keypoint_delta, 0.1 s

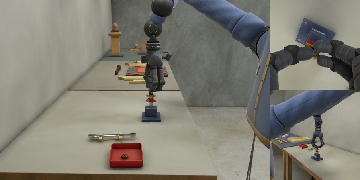R 74 319 1310, 0 100 0, 33 0 -94, 2, tips 0 -14 158, 15 7 158, -15 14 161. Base. Camera 440, 0 23 97, 100 1 0

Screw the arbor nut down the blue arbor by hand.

R501500497509501496491501503t500503498i500500500m500493496 B500500500
